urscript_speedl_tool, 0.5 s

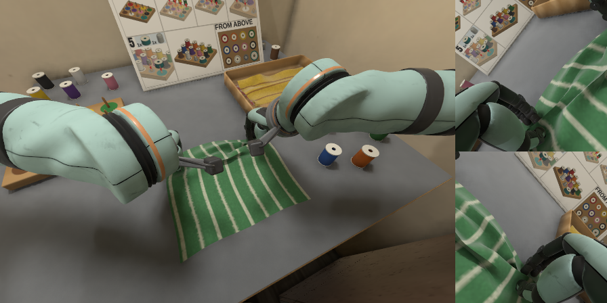R 62 303 255, 0 100 1, -36 0 93, 11, tips 13 32 102, 18 50 104, 4 61 105. L -102 303 196, 0 100 1, 23 1 -97, 8, tips 13 -33 102, 17 -47 103, 3 -61 105. Base. Head 0 28. Camera 315, 0 80 60, 100 0 0

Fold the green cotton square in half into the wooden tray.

speedl(in_tool([0.000, 0.001, -0.003, 0.00, 0.00, 0.00]), a=5) # right
rq_move(255) # right
set_thumb([0.003, 0.031, -0.021]) # right
set_index([-0.002, -0.026, -0.014]) # right
set_middle([0.000, -0.016, -0.006]) # right
speedl(in_tool([0.001, 0.000, -0.001, 0.00, 0.00, 0.00]), a=5) # left
rq_move(255) # left
set_thumb([0.004, -0.029, -0.019]) # left
set_index([-0.001, 0.026, -0.012]) # left
set_middle([0.001, 0.014, -0.004]) # left
set_base([0.000, 0.000, 0.000])
set_head([0.00, 0.00])
